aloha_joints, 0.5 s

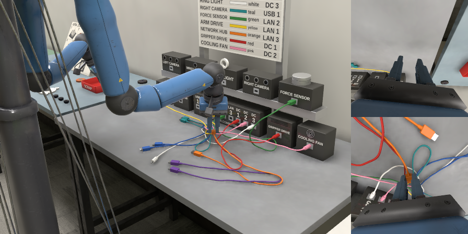R joints 13 2 98 11 -94 -58, 473 -262 64, 15 17 -97, -73 69 1, 15. L joints 29 -13 121 13 -93 -39, 391 328 116, 34 -8 -94, 23 97 0, 34. Torso joints 777. Base. Camera -462 -1209 654, 58 72 -38, 76 -64 -5
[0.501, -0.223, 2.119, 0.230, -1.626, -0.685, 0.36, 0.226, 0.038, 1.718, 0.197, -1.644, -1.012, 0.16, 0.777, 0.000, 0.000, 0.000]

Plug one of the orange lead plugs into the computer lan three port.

[0.501, -0.223, 2.118, 0.230, -1.626, -0.685, 0.36, 0.033, 0.034, 1.706, 0.047, -1.386, -0.240, 0.00, 0.777, 0.000, 0.000, 0.001]
